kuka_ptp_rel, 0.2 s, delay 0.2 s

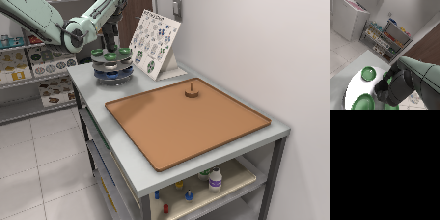R joints -22 39 70 27 -83 -45, 679 357 183, 0 1 -100, 34 94 0, 19, tips 20 30 148, 20 82 150, 8 54 76, -13 51 67. Torso joints 760. Base. Camera -34 -709 562, 61 61 -51, 69 -72 -3

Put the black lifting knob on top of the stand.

PTP_REL {A1 -1.25, A2 -2.43, A3 4.48, A4 -5.13, A5 2.21, A6 9.76}
GRIP(3.6)
